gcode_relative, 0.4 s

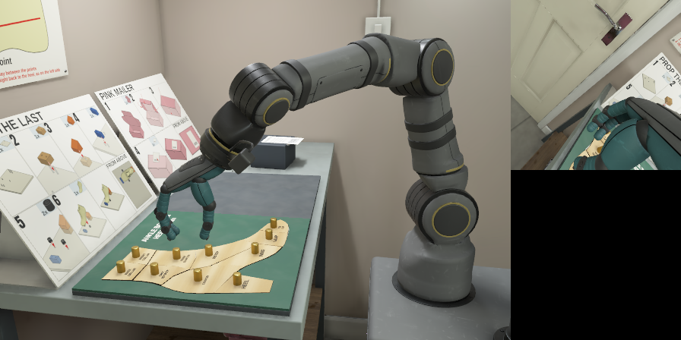R 427 291 966, 0 0 -100, 100 6 0, 32, tips 13 17 105, 20 62 105, 5 61 105. Base. Camera 179 843 1244, 25 -92 -31, -97 -25 -3

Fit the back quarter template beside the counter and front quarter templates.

M2
